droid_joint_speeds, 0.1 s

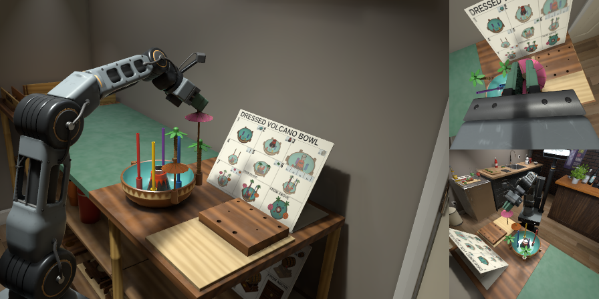R joints -3 7 78 -33 54 -136, 589 -52 366, 67 -40 -62, -51 -86 0, 11. Torso joints 406. Base. Camera -345 -635 668, 82 43 -37, 49 -87 6

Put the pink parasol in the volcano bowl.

[-0.48, 0.19, -0.41, -0.09, 0.28, 0.08, 0.93, 0.000, 0.000, 0.000, 0.00]
